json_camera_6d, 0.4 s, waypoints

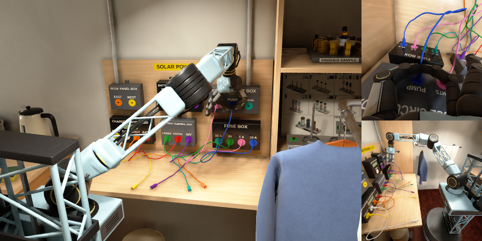R 235 -55 1663, 13 84 52, -99 8 12, 0, tips 0 -14 159, 30 110 168, 0 7 162, -30 110 168. Base. Camera 836, -5 -93 -35
{"arm": {"position": [0.235, -0.055, 1.663], "rotation": [-0.063, 0.532, -0.844, -0.989, 0.078, 0.123], "gripper": 0.000, "thumb": [0.000, -0.014, 0.159], "index": [0.030, 0.110, 0.168], "middle": [0.000, 0.007, 0.162], "ring": [-0.030, 0.110, 0.168]}, "base": [0.000, 0.000, 0.000]}

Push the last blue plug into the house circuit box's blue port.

{"arm": {"position": [0.235, -0.057, 1.669], "rotation": [-0.060, 0.533, -0.844, -0.990, 0.078, 0.120], "gripper": 0.000, "thumb": [0.000, -0.008, 0.156], "index": [0.030, 0.117, 0.163], "middle": [0.000, -0.001, 0.158], "ring": [-0.030, 0.116, 0.164]}, "base": [0.000, 0.000, 0.000]}
